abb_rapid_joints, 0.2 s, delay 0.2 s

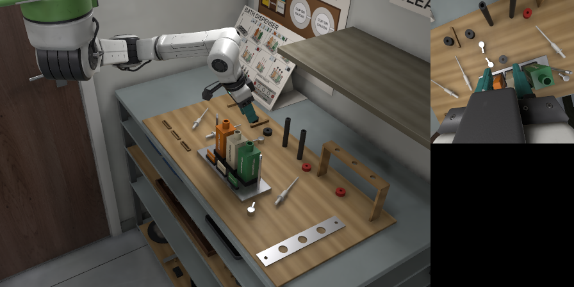R joints -56 65 84 112 -53 -87 -41, 817 -25 201, 39 -6 -92, -15 -99 0, 40. Torso joints 569. Base. Camera 154 -934 950, 41 68 -61, 86 -51 0
MoveAbsJ [-56.4,64.7,83.8,111.9,-52.8,-87.0,-41.0], vmax, fine, tool0;
g_MoveTo 39.9;
Set_torso [569.2];
Set_base [0.0,0.0,0.0];

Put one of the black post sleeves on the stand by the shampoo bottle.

MoveAbsJ [-51.0,64.5,81.6,93.6,-52.3,-73.7,-25.9], vmax, fine, tool0;
Set_base [0.1,0.0,0.0];
